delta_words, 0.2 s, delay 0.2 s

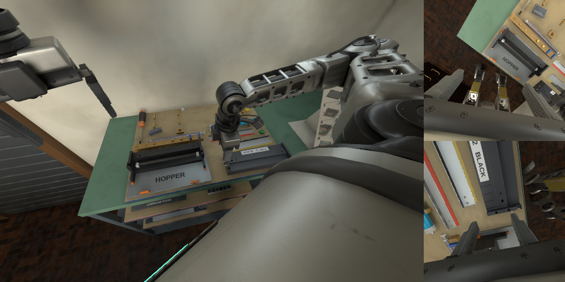R 43 404 286, 0 100 0, 20 0 -98, 60. L -251 182 188, 0 100 0, 79 0 61, 110. Base. Head -38 51. Camera 499, 0 78 63, 100 0 0

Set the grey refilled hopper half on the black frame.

R right 57 away 3 tipaway 0 L right 0 B500500500
